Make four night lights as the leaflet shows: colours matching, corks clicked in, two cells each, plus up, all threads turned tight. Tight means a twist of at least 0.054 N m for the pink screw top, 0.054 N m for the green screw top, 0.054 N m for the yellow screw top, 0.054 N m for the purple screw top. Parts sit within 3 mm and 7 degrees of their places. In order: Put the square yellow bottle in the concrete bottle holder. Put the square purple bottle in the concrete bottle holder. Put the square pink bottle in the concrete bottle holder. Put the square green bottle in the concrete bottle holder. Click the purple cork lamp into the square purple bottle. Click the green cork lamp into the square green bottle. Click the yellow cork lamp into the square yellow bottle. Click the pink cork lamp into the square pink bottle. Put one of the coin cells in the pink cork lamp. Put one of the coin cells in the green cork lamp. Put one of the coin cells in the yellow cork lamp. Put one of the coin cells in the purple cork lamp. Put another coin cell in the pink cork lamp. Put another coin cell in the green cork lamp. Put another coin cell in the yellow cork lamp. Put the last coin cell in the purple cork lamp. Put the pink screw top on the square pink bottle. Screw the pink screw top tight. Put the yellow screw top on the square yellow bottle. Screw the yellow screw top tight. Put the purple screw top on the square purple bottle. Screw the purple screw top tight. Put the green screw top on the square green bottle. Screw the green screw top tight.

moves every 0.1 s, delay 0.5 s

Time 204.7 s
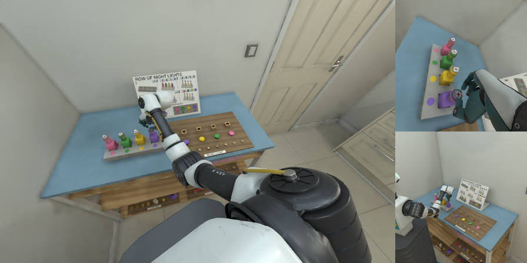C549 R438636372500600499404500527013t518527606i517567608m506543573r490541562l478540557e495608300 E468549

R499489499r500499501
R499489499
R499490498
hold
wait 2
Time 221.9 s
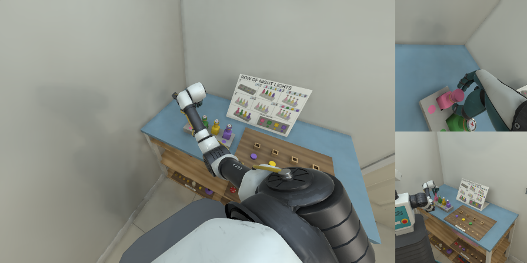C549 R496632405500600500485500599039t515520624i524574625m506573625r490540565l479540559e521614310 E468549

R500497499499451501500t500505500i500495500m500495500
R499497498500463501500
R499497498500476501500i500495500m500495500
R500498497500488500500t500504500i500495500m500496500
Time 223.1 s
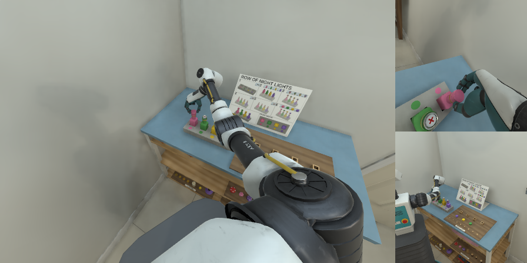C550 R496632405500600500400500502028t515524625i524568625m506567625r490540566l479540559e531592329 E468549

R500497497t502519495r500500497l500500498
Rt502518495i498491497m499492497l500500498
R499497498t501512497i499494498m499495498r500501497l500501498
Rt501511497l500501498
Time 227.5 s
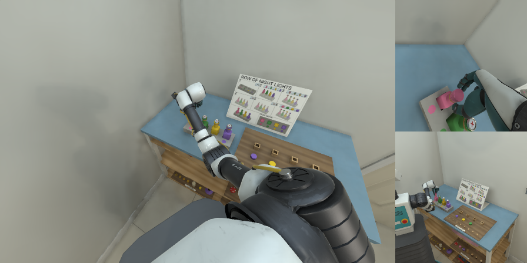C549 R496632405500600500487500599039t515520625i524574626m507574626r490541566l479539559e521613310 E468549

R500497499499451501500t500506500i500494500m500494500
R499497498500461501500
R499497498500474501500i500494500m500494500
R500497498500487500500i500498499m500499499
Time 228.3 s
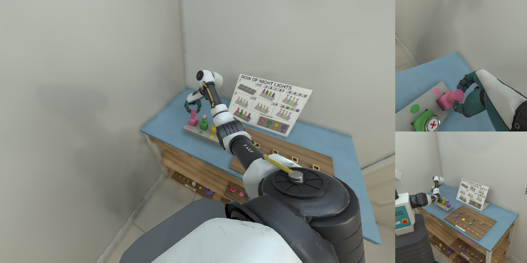C550 R496633405500600500400500509030t515524625i524569626m507569626r490540566l479539559e533596327 E468549

Rt501519494i499489497m500490497r500500497l501501498
R499498498500505500500l501501498
R499498497500512500500r500500497l500501498
R500498497500526500500l500500498
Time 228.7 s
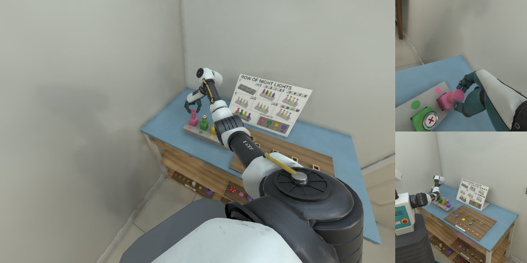C550 R496632405500600500400500502026t515526624i524568625m506567625r490540564l479540557e531592329 E468549

R501498497500540500500r500501497l500500498
R500498498500550500500
R499498498500553500500t502518495m500491497r500501498l500501498
R498498498500555500500
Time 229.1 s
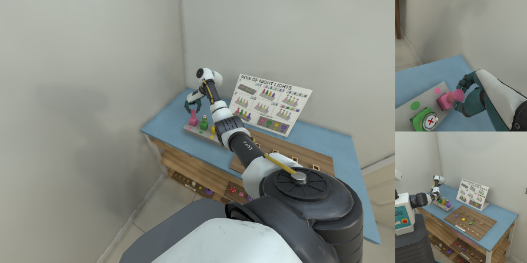C550 R496633405500600500400500506025t515527624i525567625m506567625r490540561l479540555e531592329 E468549

R499498498500555500500t502517495i498491497r500501499
R499498498500556500500m500492497
R499498499500555499500t502516496i498491498r499501499
R499498499500556499500r499501499
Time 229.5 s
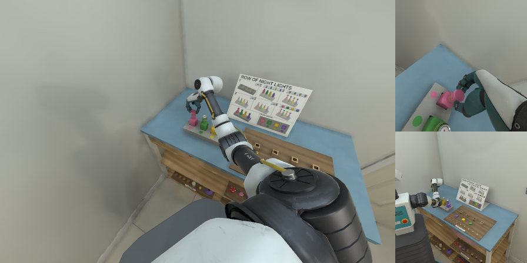C550 R496633405500600500418500557025t515527624i525567625m506567625r490541558l479541553e536605320 E468549

R499498499499555499500t502518495m500491497
R499499498499556499500
R499498498499555499500t501517495m500492497
R499498498499553499500
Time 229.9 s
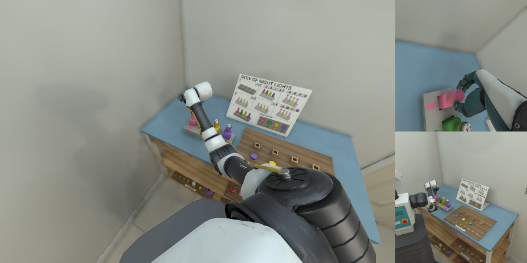C549 R496633405499600500469500595025t515527624i524567625m506567625r490542557l478541551e528614311 E468549

R499498499499548499500t501516496m500493498
R499498499499544499500t501512497i499494498m500495498
R499498498500534499500t500504499i500498499m500498499
R500497498500524499500t500499500i500501500m500501500
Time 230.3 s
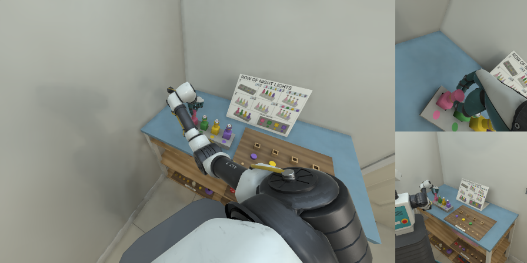C549 R496633405498600500549501587026t515527624i524567625m506567625r490542556l478541551e513610310 E468549

R500497497500512500500t500497500i500503500m500503500
R500497498500504500500t500495500i500505500m500505500
R500498498500494500500t501495500i499506500m500506500r500500503l500499502
R500498498500486500500m500504500r500499504l500498505
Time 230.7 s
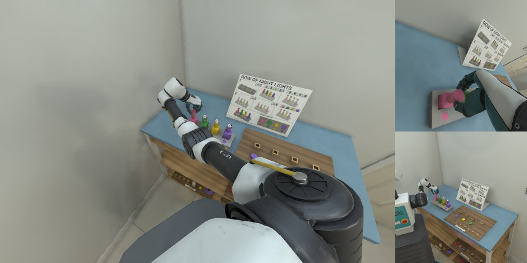C549 R496633405499600500591501541026t515526624i524567625m506567625r490542556l478541551e502595318 E468549

R500499498500474500500i500501500r500498507l500499504
R500499498500466500500r500500504
R501498498500460500500r500501503l501500502
R501498498500453500500r500500502
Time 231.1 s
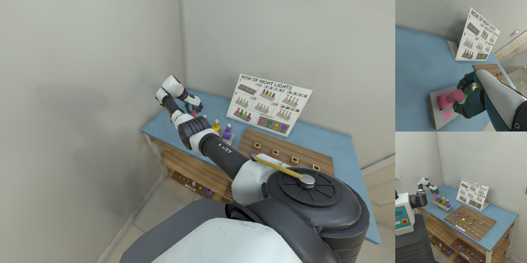C550 R496633405500600500596500527034t514522624i524572625m506571625r490542556l478541551e500586322 E468549

R500498498501448500500r500500502
R500498498501445500500t500501500l500500502
R500498499501445500500r500499501
R500498499501445500500r500499501
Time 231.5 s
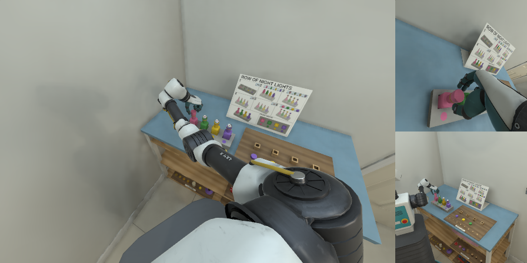C550 R496633405500600500580501559040t515519624i524574625m506574625r490541563l478540556e503598317 E468549

R500498499500445500500
R500498499500445501500r500500501l501499501
R500498499500445501500
R500498499500444501500
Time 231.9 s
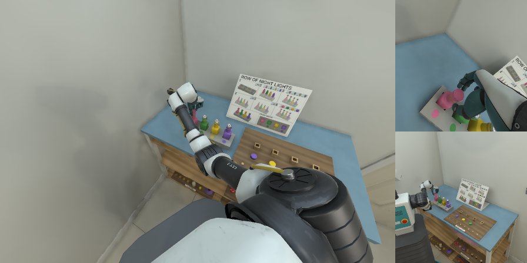C549 R496633405500600500524500597039t515520624i524574625m506574625r490541565l478540558e514611310 E468549

R500497499500445501500
R500497499499447501500
R499497499499450501500t500505500i500495500m500495500
R499497499500461501500
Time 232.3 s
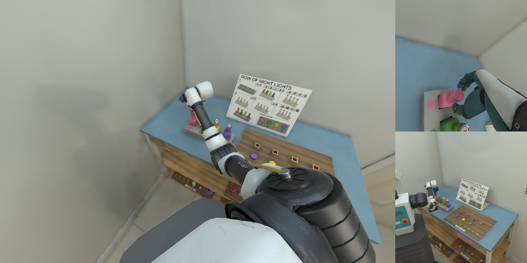C549 R496633405500600500452500588039t515520624i524574625m506574625r490540566l479539559e528613312 E468549

R499497498500474501500i500495500m500495500
R500498497500487500500t500504500i500495500m500495500
Rt499500500i500499500m500499500
Rt500507498i499497499m500497499r500500499l500500499
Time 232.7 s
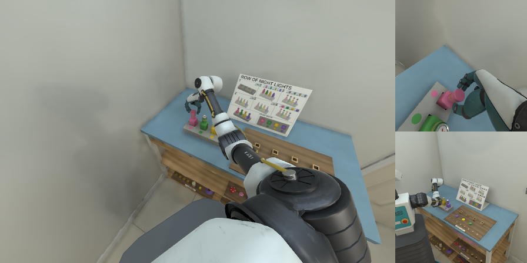C549 R496633405500600500406500534039t515520624i524574625m506574625r490541566l479539560e535604322 E468549

Rt501515496i499494498m500495498r500500497l500500497
Rt502520494i499491497m499492496l501500497
Rt502518495r500500497
R500497499500501500500t502518495i498490498m500491497r500500497l501501497
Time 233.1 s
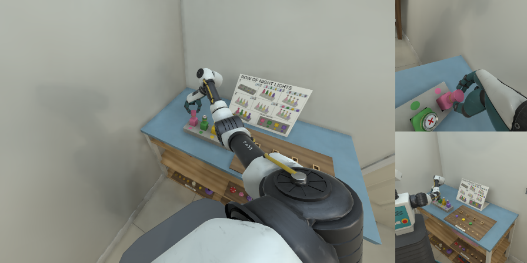C550 R496633404500600500400500502029t515524625i524568626m506568626r490541566l479539560e531592329 E468549

R500497498500507500500
R500497498500515500500r500500497l500500498
R500499497500530500500r500501497l500500498
R500498498500543500500
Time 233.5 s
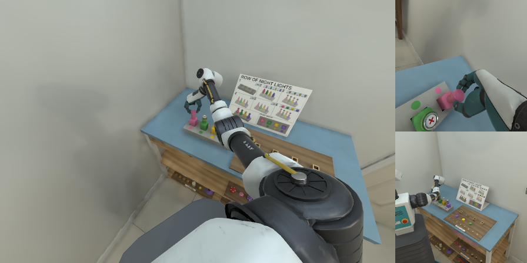C550 R496633405500600500400500502026t515527624i524567625m506568625r490540563l479539557e531592329 E468549

R500498497500551500500r500501497l500501498
R499498497500554500500
R498499498500556500500
R498499499500556500500r500501499l500501499
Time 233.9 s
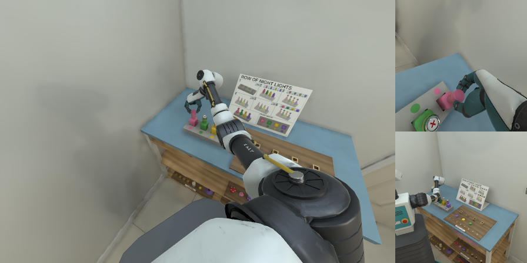C550 R496633405500600500401500515026t515527624i524567625m506567625r490540560l479540554e533595327 E468549

R499499499500556499500
R500498498499556499500
R499498498499555499500
R499498499499556499500
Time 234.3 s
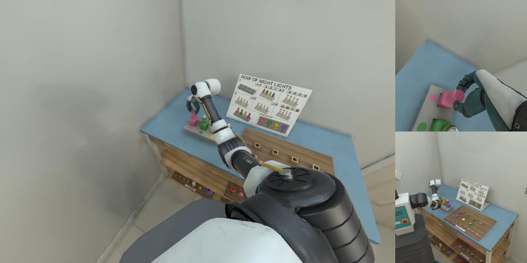C549 R496633404499600500433500574026t515527624i524567625m506567625r490541557l479540552e535609317 E468549

R499499499499556498500
R499499498499555498500
R499498498499551499500
R499498498500546499500
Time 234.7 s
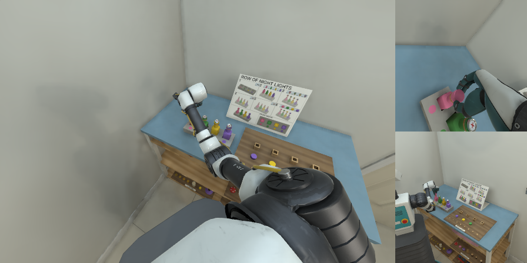C549 R496633405498600500501500600026t515527624i524567625m506567625r490542557l478541551e523614310 E468549

R500498498500540499500t501511497i499494498m500495498
R499498498500531499500t500502500i500499500m500499500
R500498498500520500500t500498500i500502500m500502500
R500498498500510500500t500497500i500504500m500504500
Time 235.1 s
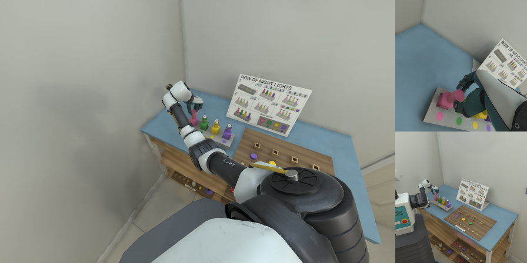C549 R496633405499600500569501573026t515527624i524567625m506567625r490542557l478541551e508606312 E468549

R500498498500501500500t500496500i500505500m500505500
R500498498500492500500m500503500
R500498498500482500500i500503500m500502500r500499502l500499501
R500498498500472500500r500497503l500499503
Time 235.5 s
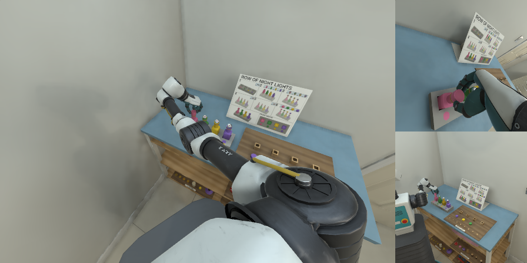C550 R496633405500600500595500532028t515525624i524568625m506568625r490542557l478541551e501590320 E468549

R500498498500464500500t500499500r500499506
R501498498500458500500r500499504l501499505
R501499498500452500500t500499500r500499503
R500498499501447500500r500500502l500500503
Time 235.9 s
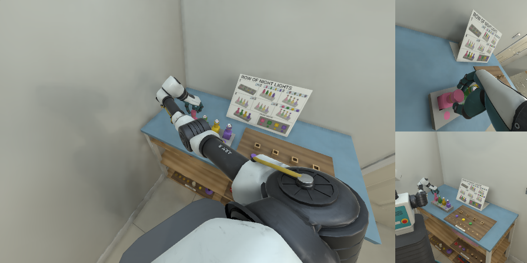C550 R496633405500600500594500533036t515521624i524573625m507573625r490542557l478541551e500588321 E468549

R500498499501445500500r500500502l500500502
R500498499501444500500r500500502l500500502
R500498499500444500500r500500502
R500498499500444501500
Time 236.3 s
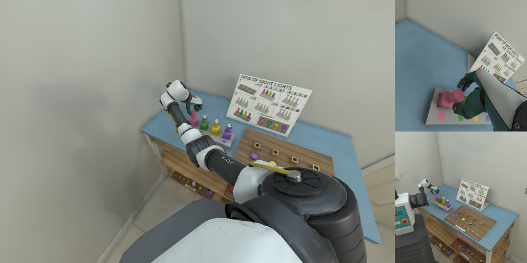C549 R496633405500600500567500574038t515521624i524574625m507573625r490540562l479540556e506603314 E468549

R500498499500445501500
R500498499500445501500
R499497499500445501500
R499497499500445501500
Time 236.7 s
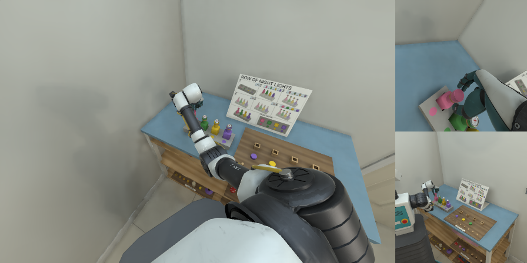C549 R496633405500600500500500600038t515520624i524574625m506573625r490540565l478539559e518613310 E468549

R500497499499447501500
R500497498499453501500t500504500i500495500m500496500
R500497498499465501500
R499498498500478501500t500504500i500495500m500496500
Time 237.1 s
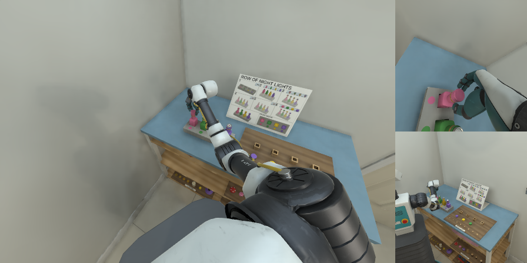C549 R496633405501600500432500573038t515520624i524574625m506573625r490540565l478540559e532611315 E468549

R499497498500490500500t500504500i500495500m500495500
hold
Rt500504499i499498499m500499499
Rt501512497i499495498m500496498r500501498l500500498
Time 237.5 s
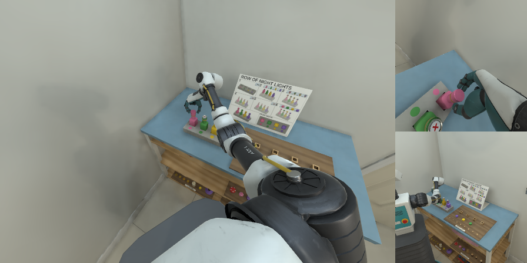C550 R496633405500600500401500516034t515522624i524571625m506571625r490540566l478540559e534598325 E468549

R500498498t502520494i499492497m499493497r500500497
Rt502519495i499491498m499492497l501500497
R500498498500502500500t502524493i498488497m499489496r500500497
R500498498500509500500t503527491i498485496m500487495r500500497l501501498
